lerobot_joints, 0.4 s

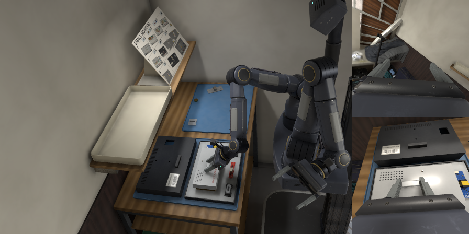R joints -32 73 24 94 71 -63 126, 480 151 89, 71 0 -71, -1 -100 0, 49. L joints 77 -31 -50 149 86 74 56, 116 469 372, 73 68 -8, 66 -66 35, 110. Torso joints 578. Base. Camera 139 1203 1370, 30 -70 -65, -95 -25 -17
{"right_j1.pos": -31.8, "right_j2.pos": 72.9, "right_j3.pos": 23.8, "right_j4.pos": 94.2, "right_j5.pos": 71.0, "right_j6.pos": -63.2, "right_j7.pos": 125.6, "right_grip.pos": 45, "left_j1.pos": 77.2, "left_j2.pos": -30.7, "left_j3.pos": -49.6, "left_j4.pos": 148.9, "left_j5.pos": 85.7, "left_j6.pos": 74.1, "left_j7.pos": 55.6, "left_grip.pos": 100, "t1.pos": 577.9, "forward.pos": 0.0, "left.pos": 0.0, "turn_left.pos": 0.0}

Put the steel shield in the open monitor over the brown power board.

{"right_j1.pos": -31.7, "right_j2.pos": 75.7, "right_j3.pos": 22.6, "right_j4.pos": 93.4, "right_j5.pos": 68.7, "right_j6.pos": -62.8, "right_j7.pos": 127.9, "right_grip.pos": 36, "left_j1.pos": 77.2, "left_j2.pos": -30.6, "left_j3.pos": -49.6, "left_j4.pos": 148.9, "left_j5.pos": 85.7, "left_j6.pos": 74.1, "left_j7.pos": 55.6, "left_grip.pos": 100, "t1.pos": 578.0, "forward.pos": -0.1, "left.pos": -0.2, "turn_left.pos": 0.0}
